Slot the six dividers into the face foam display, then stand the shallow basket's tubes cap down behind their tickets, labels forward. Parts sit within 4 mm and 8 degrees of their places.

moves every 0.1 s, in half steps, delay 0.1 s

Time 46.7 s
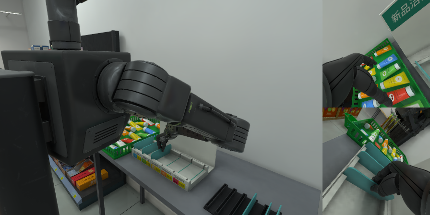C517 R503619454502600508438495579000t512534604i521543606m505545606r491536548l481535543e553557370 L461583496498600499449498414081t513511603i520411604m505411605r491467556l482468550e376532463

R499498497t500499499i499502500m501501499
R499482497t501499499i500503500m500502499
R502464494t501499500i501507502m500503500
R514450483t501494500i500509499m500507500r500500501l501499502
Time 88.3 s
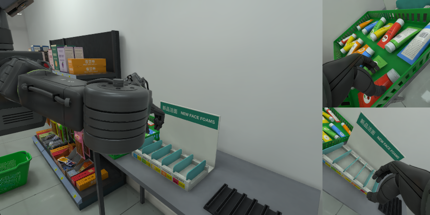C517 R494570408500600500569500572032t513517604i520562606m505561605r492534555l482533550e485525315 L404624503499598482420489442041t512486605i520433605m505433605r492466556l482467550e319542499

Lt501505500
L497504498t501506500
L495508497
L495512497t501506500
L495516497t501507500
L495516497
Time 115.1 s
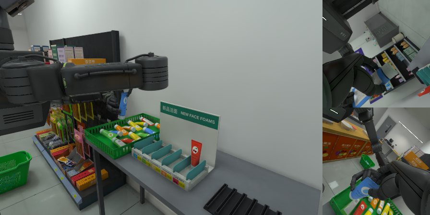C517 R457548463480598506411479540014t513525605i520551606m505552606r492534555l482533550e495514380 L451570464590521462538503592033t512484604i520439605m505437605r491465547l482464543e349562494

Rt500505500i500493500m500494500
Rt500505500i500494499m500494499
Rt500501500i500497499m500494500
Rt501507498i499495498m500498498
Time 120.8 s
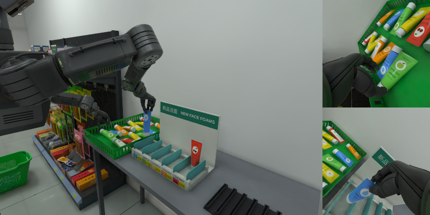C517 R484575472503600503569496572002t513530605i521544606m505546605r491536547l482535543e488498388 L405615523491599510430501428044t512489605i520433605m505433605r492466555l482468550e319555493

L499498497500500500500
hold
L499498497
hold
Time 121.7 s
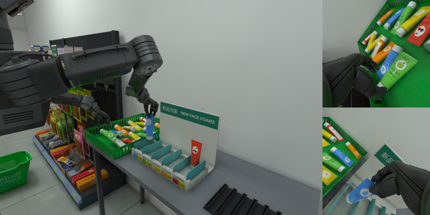C517 R488581476503600503569495573002t513530605i521544606m505546605r491536547l482535543e488503391 L405615523490599510431500428044t512489605i520433605m505433605r492466555l482468550e319555493

R518534513
R508518506500502500500
hold
R499500497
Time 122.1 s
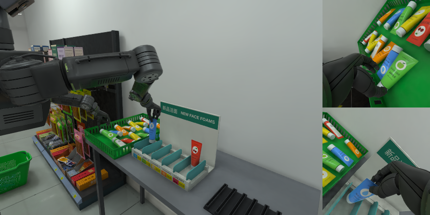C517 R491587478503600503569496572002t513530605i521544606m505546605r491536547l482535543e488509393 L405615523490599510431500428044t512489605i520433605m505433605r492466555l482468550e319555493

hold
L499498497
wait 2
R503500499500502500500 L500502500505496493500
R508502503500506500500 L501508503509492487500
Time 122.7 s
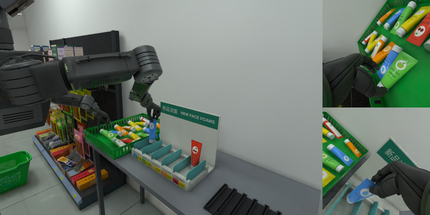C517 R491587478503600503569496572002t513530605i521544606m505546605r491536547l482535543e488510394 L405615523490599510431500428044t512489605i520433605m505433605r492466555l482468550e319555493

R511510505500508500500 L500516507516486480500
R511518505500510500500 L500520510520484475500
R508528503 L500528510521484473500
R504532501 L500534507520486475500
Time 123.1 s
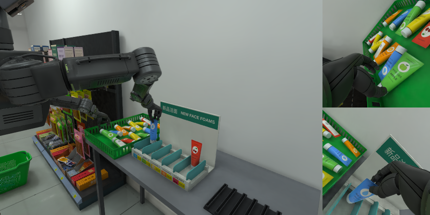C517 R492589479503600503572496569002t513530605i521544606m505546605r491536547l482535543e488511395 L406617525499599517436513424044t512489605i520433605m505433605r492466555l482468550e318558491

R501532498 L501542503514490480500
R499528497 L500546500
R499520497 L499544497
R499512497 L499536497
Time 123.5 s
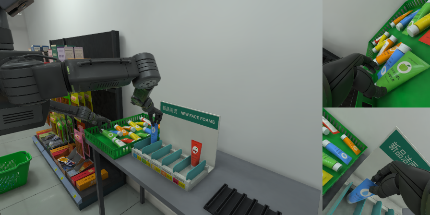C517 R493595480503600502573496568002t513530605i521544606m505546605r491536547l482535543e487516397 L406625527510596526444527422044t512489605i520433605m505433605r492466555l482468550e318565485

R499506497 L499522497
L499510497
hold
hold
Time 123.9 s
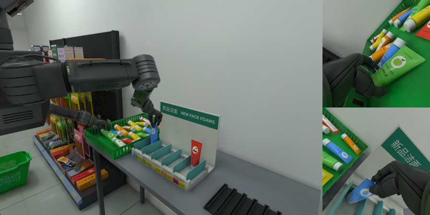C517 R493596480503600503573496568002t513530605i521544606m505546605r491536547l482535543e487516397 L406629527510596526444527422044t512489605i520433605m505433605r492466555l482468550e318566484

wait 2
L501498498
L503498499
hold
Rt503515494i497490496m500496498 Li499500500
L501498498
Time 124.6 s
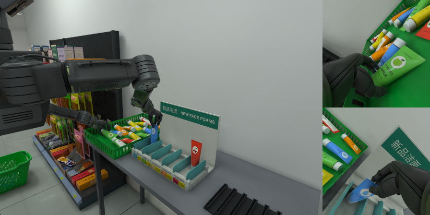C517 R493596480503600503573496568002t513530605i521544606m505546605r491536547l482535543e487517397 L406629527510596526444527422044t512489605i520433605m505433605r492466555l482468550e319567484

hold
hold
Rt501508498i498495498m500498499 Lt500495500i501505500m500505500
R499502494t500500501i500501500m500500501 L499500497
R497502493t500499500m500501500 Lt500495500i500505500m500505500
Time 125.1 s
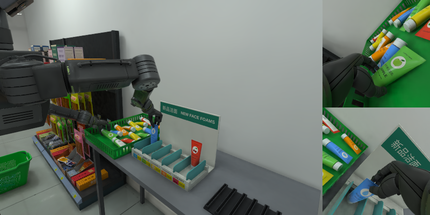C517 R493596480503600503573496568003t513530604i521544606m505546605r491536547l482535543e487517397 L406629527510596526444527422042t512488605i519434605m505434606r492466555l482468550e319567485

R497502493t500499500i500502500m500502500 Lt501500500i500505500m500506500
R497502493t500499499i500502500m500502499 Lt501497500i500502500m500502500
R495500494t500498500i500503500m500503500 Lt501488498i500505499m500505498r500500498l500499499
Rt501496500i500503500m500504500 Lt501479495i499508498m500507497l500500498
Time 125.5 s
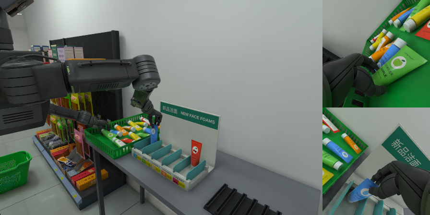C517 R493597479503600503573496568007t512527605i521546606m505548605r491536547l482535543e487517397 L406629527510596526444527422036t513487605i520438606m505439606r492466555l482468550e319567484

Rt501498500i500504500r500499501l500500501 Lt501477495i499510498m500509497r500500497l501500498
Rt500500499i500505500r500499503l500500502 Lt502478495i499511498m499511497l501500498
Rt500502500i499503500r500498504l500499502 Li499512498r500500498l501500498
Rr500499505l501498505 Lr500500498l500500498
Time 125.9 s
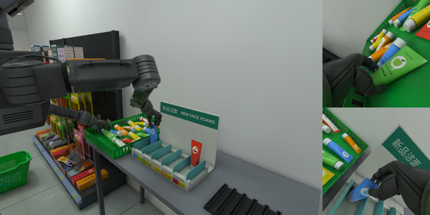C517 R492597479503600503573496568014t513525604i521551606m505552605r491535548l482535544e487517396 L406630527510596526444527422033t512484604i520438605m505438605r492466553l483467548e319567484

Rl500499503 Lr500500498l500500498
R499492494t500495500i500506499m500506500l500500503 L501492498
R494480491500502500500t500490500i500509500m500510500r500500502e501482496 L501476498t502478494r500500498l500499498
R490460486502504501500i500508500e503472492 L501452498
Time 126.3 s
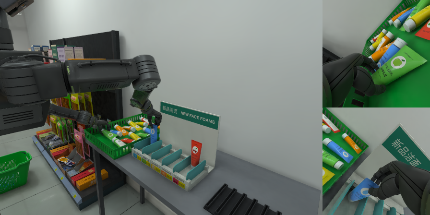C517 R492596479503600503573496568015t513526605i520553606m505553605r491534553l482533548e487516396 L406629527510596526444527422033t512484605i520438606m505439605r492466550l482467545e318567484

R484438484501506503500t500495500r500500502l501500501e504456483 L499426497
R480432486502512508500e503458485 L501406496r500499498l500499499
R476442493500520517500 L507392490498500496500
R472462498500528524500l500499501 L519402479494498488500
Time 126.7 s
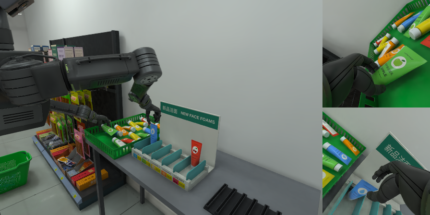C517 R490588477501600503576497565032t513517605i520561606m505562605r491534555l482533549e488510394 L406619527510596526444527422033t512484604i520438606m505439605r492466549l482466544e316562487

R471474499501532527500 L538426463486498478500e505488511
R473480501502534528500 L553454452480496469500r499499499l500499499e515508503
R473482501502534528500 L563472444479496464500
R473482501502534528500 L564482442479496461500
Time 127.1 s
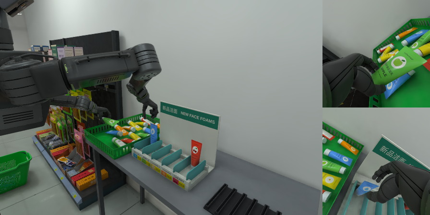C517 R484582477485599505587511548032t513517605i520561606m505562605r491534555l482532550e488508394 L414604521522596518449528418033t512484604i520438606m505439605r491465547l482465543e317560489

R471482499501534527500 L564488440479496461500
R471482499501534527500 L564490440476496461500
R471482499502534528500 L563490441476496461500
R471482499502534528500e498498503 L564490442479496461500
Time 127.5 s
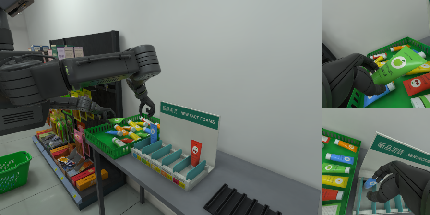C517 R479579478472596510592523532032t513517605i520561606m505562605r491534555l482532550e487509395 L424602512541591508457527414033t512484604i520438606m505439605r491465547l482464542e320565486

R471482499502534528500 L566492441479496461500
R471482499501534527500 L564492440479496461500e536550462
R471484499501534527500 L564492440477496462500e539550459
R471484499502532526500 L564490440476496461500e540552453
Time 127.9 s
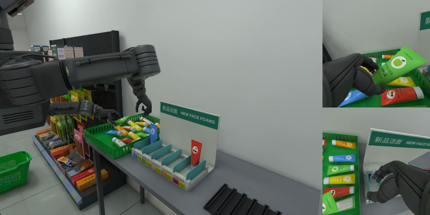C517 R474576479459590518591539513032t513517605i520561606m505562605r491534555l482532550e487508395 L436601501561579498465525409033t512484604i520438606m505439605r491465547l481464542e325574480

R477488498502526521500 L566492441477496460500e543554445
R482490497501520516500 L559494446479496464500
L549494454484496470500t501479494r500499500
L533494467488498479500
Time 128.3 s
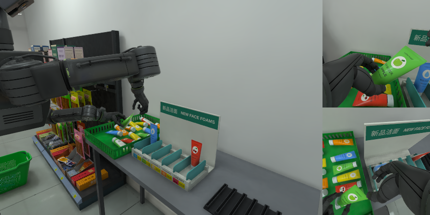C517 R469574479452583526586551499032t513517605i520561606m505562605r491534555l482532550e487509395 L448599492578562490473519406033t512484604i520438606m505439605r491465547l481464542e332583471

L516496480
R498498499
hold
hold
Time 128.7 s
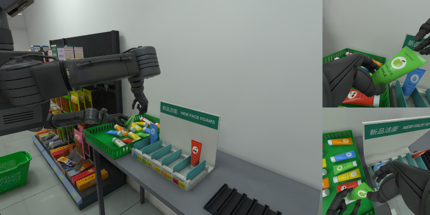C517 R469573479451583527585552497032t513517605i520561606m505562605r491534555l482532550e487509395 L453598487583554488475516404033t511484604i520438606m505439605r491464547l482464542e336587466

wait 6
R493504495502504501500t500506500i500494500m500495500
R490512493504510501500
R483526493506514502500i500494500m500495500
R481534496504514501500t500505500i500494500m500495500
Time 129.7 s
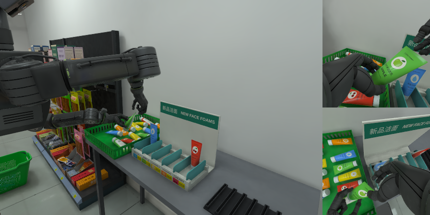C517 R468574479451582529585552496024t513521605i520557606m505558605r491534555l482532550e487509395 L453598487583554488475516404033t511484604i520438606m505439605r491464547l482464542e336587466

R480534501t500504500i500494500m500495500
R482526505503504499500t500504500i500494500m500495500
R488514504t500505500i500493500m500495500
R494506501t500505500i500493500m500495500
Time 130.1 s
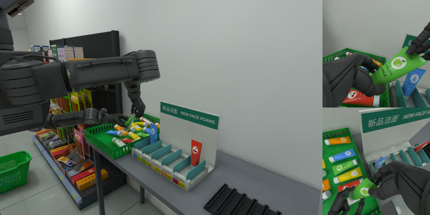C517 R465580479453581534585553492011t513527605i520549606m505552605r491534555l482532550e487512397 L453598487583554488475516404033t511484604i520438606m505439605r491464547l482464542e336587466

Rt500505500i500493499m500495500 L497498498
Rt499500500i499498499m500495500
Rt500500499m500495500
Rt500506499i499496499m500499500
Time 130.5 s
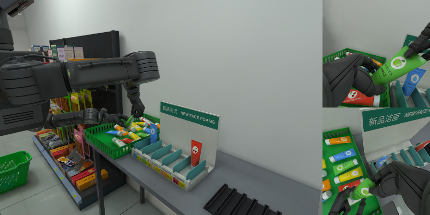C517 R465581480453581534585553492006t513528605i521546606m505547606r491534555l482532550e487513397 L453598487583554488475516404033t511484604i520438606m505439605r491464547l482464542e335587466

Rt501512496i499493498m500498498r500500499l500501499
Rt501518495i498491498m499496497r500500497l501500498 Lt503479495i499512497m500511496
Rt502518493i497490496m499494496l501500498 Lt502489499i499506499m500506499
Rt501517494l501500498 Lt499500500i500500501m500500501
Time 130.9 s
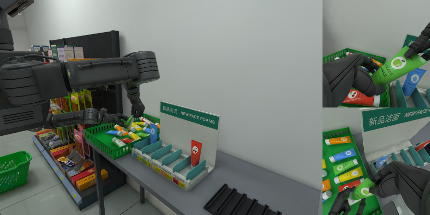C517 R465581480453581534585553492003t513530605i520545606m505546605r491534553l482533549e487513397 L453598488583554488475516404033t511484604i520439605m505439605r491464547l482464542e335587466

Rt502516494r500500498l501500498 L497498498t500501500i500499500m500499500
Rr500500498 L497496498i500498500m500498500
Rr500500498l500500498 L488492499t500501499i500498499m500498499
L474482502t500502500i500497500m500497500
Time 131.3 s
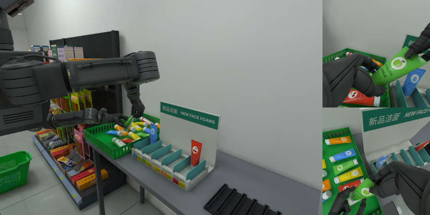C517 R465581480453581534585553492003t512530605i520545606m505546605r492534551l483533546e487513397 L452598487583554488475516404037t511487604i520436606m505437606r491464547l482464542e335587466

R501498496498498499500r500500498l500500498 L459478506504502505500t501504500i500496500m500496500r500501503l500501503
R505496493499494494500 L450480509506504516500t501502500i500497500m500497500
R514496490500488490500 L455490508508508527500r500502506l501502505
R525494485499480484500r500501498l500501499 L469506506511510537500r500500503l500501502
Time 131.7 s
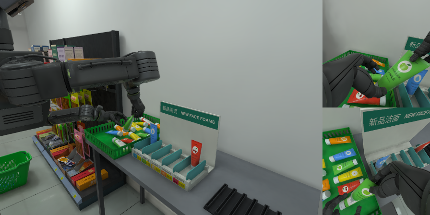C517 R465581479454582533586551493003t512530605i520545606m505546605r492533549l482533544e487512397 L446595489580559488473517405044t512489604i520433606m505433606r491465550l481465545e330584469

R535492478498472479500 L482518505513512541500r500500503l501502503
R540492474497466476500e508480481 L489524502514512544500r500500502l501501502
R544490472497462473500 L492526502514512544500
R544490472497460473500 L492526502514512544500r500500502l500500501e531474539
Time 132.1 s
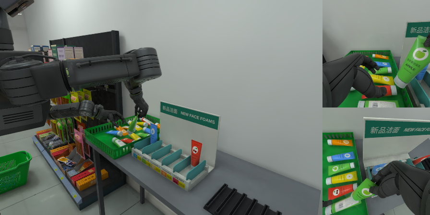C517 R472580476459588524591540508003t512530605i520545606m505546605r492534548l482534544e488510394 L442599490563577488463516408044t512489604i520432606m505433606r491466554l482468549e330578477

R544490472498460472500 L492526502512512545500l500500501
R542490471498462472500 L492526502512512545500r500500501
R542490471498462472500 L492526502512512545500r500501501
R542490471497462473500 L493526503514512544500
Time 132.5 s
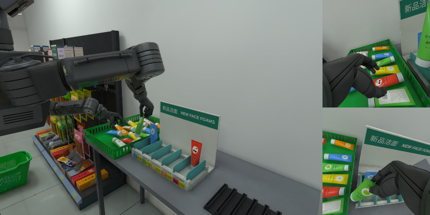C517 R480578471470594515592525529003t512530605i520545606m505546605r492534548l482534544e490507389 L440604491539591491453511412044t512489604i520432606m505433606r491466555l482468550e335574483

R543492469495462472500e509484470 L493528503514512544500
R544490472496462471500e508484471 L493528500514512544500
R544492472498462472500e508486467 L494528498514512544500e555468529
R544494472498460472500 L497528498514512544500e569418562
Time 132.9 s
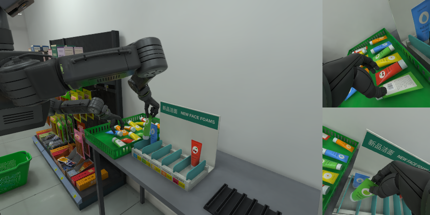C517 R488577466484598507586510550003t512530605i520545606m505546605r492534548l482534544e492504383 L438610491514599496445505417044t512489604i520432606m505433606r492466556l482468550e342573486

R546502476497462473500 L494526501513512541500e577390575
R547516484497466476500 L491524506511508537500e574392561
R546532498498474482500 L490516508508506527500e557422537
R542544510499482487500 L492508504e535458517
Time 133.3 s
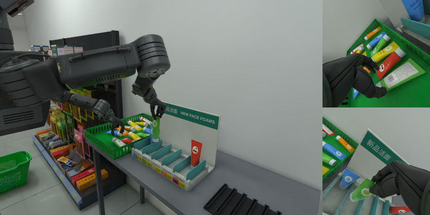C517 R498580463499600503573498569003t512530605i520545606m505546605r492534548l482534544e494504377 L436615492489599504439496421044t512489604i520432606m505433606r492466556l482468550e356555497

R533546516498490492500
R523538516 L496500499501500503500
R512524511
R505510503501500498500
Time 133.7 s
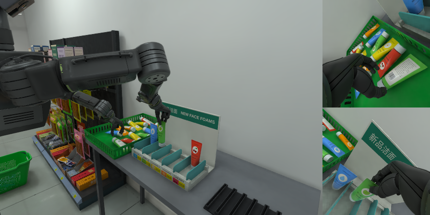C517 R503586465502600502569497572003t512530605i520545606m505546605r492534548l482534544e494508379 L436615492486599505439495421044t512489604i520432606m505433606r492466556l482468550e358552498

R500504500
hold
hold
hold
Rt501516494m500495498r500501499l500501499
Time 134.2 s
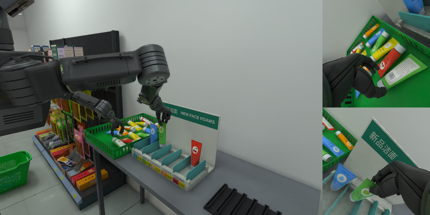C517 R503587466503600503569496572003t512530605i520545606m505546605r492534548l482534544e494510380 L436615492485599505439495421044t512489604i520432606m505433606r492466556l482468550e358553498

L498500499
R497500501 L499510502502504497500e503494502
R497506505500502500500 L499522504503506495500e505490503
R495514507500504500500 L501536506505508493500e503498499
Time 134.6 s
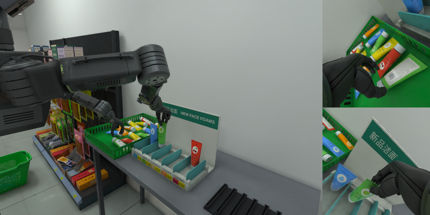C517 R503588466503600503569496572003t511530605i520545606m505546605r492535547l482535543e494510381 L436617493487599506437497422044t512489604i520432606m505433606r492466556l482468550e358552499

R495522507500504500500 L501546506505506493500e502510494
R496530502 L499548504
R497532501t503515495m500493497r499501500 L499546502
R498528499 L498540499
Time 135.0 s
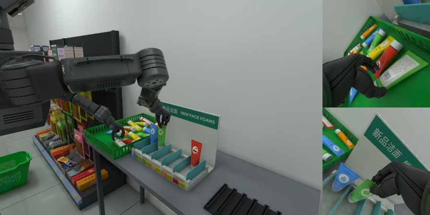C517 R503592467503600503571496571003t511530605i520545606m505547605r492535547l482535543e493512383 L436624494489599509435500424044t512489604i520432606m505433606r492466556l482468550e358553498

R498524499 L498534496
R498516499e501524503 L498522496
R498510499e502524497
Re502522497 L498502499500502500500
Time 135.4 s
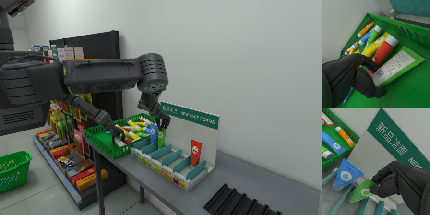C517 R503596467503600502571496571003t512530605i520544606m506546605r491536547l482535543e494517383 L436630493490599509435500424044t512489604i520432606m505433606r492466556l482468550e359557496

hold
hold
hold
R499496497t504516495
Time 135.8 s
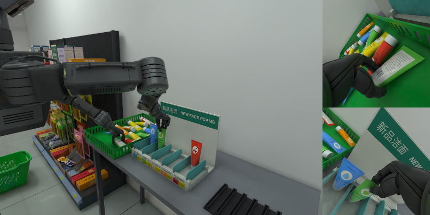C517 R503596467503600503571496571003t512530605i520544606m506546605r491536547l482535543e494518383 L436630493490599509434500424044t512489604i520432606m505433606r492466556l482468550e359557496

R499490497500502500500
R502486497500506500500
R505486496500508500500
R507490497500510500500
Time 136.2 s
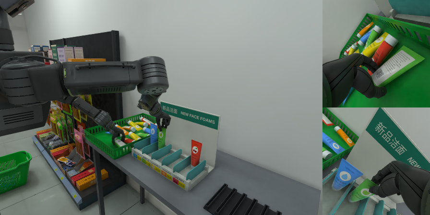C517 R503595467503600503572496569003t512530605i520544606m506546605r491536547l482535543e494517382 L436630493490599509434500424044t512489604i520432606m505433606r492466556l482468550e359557496

R507494497500510500500
R504496498500508500500 L498498499
hold
Rt503516494i499491497m499493496
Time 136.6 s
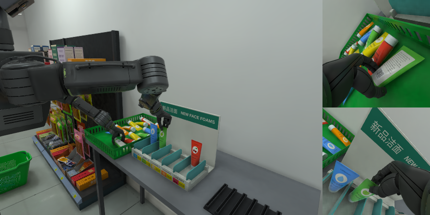C517 R505594467503600502576496565003t512530605i520544606m506546605r491536547l482535543e494517383 L436630493490599509434500424044t512489604i520432606m505433606r492466556l482468550e359556496

hold
hold
R498504499501496498500i497493497
R497508498500494500500
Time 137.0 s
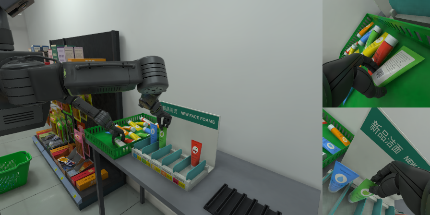C517 R505594467503600502576496565003t513530605i522544606m505546605r491536547l482535543e494517383 L436630493490599509434500424044t512489604i520432606m505433606r492466556l482468550e359556496

R497512498
R498512499
R498508499
Ri498491497
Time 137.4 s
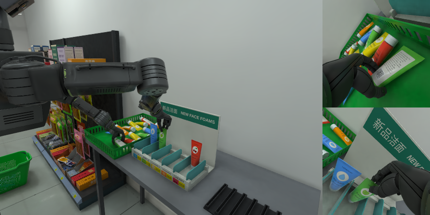C517 R505596467503600502574496567003t513530605i521545606m505546605r491536547l482535543e494518383 L436630493490599509434500424044t512489604i520432606m505433606r492466556l482468550e359556496

hold
hold
R498502499t502512496i498494498m500495498 L500500500t501497501i500503500m501503500
R497502498t501504499i499498499m500498499 L500502500t501495501i500505500m501505500
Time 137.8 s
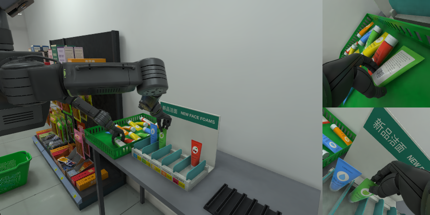C517 R504596467503600502574496567003t513530605i522544606m505546605r491536547l482535543e494518383 L436630493490599509434500424043t512489604i520433606m505433606r492466556l482468550e359556496

R496502495t500499500i500501500m500501500 Li500505500m500506500
R495502494i500502500m500502500 L498500499t500495500i500505500m500506500
R495502494t500499500i500503500m500502500 Lt500500499i500501500m500506500
R495500494t500498500i500503500m500502500 Lt500492498i500504499m500503498r500500499
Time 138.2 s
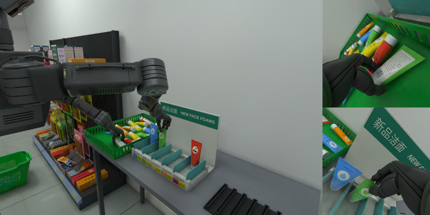C517 R504597467503600502574496567007t513528605i522546606m506548605r491536547l482535543e494519383 L436630494490599509434500424036t513486605i520437606m505438606r492466556l482468550e359557496

Rt500496500i500507500m500505500r500499501l500500501 Lt501483496i499507498m500506497r500500498l500499498
Rt500497499i499506499l501498502 Lt502476495i499510498m499508497r500500497l501500498
Rt500500499i499504499r500499505l500499503 Lt502478495m499509497l501500498
Ri499501499m500501500r500499504l501498504 Li499511498m499510497r500500498l501500498
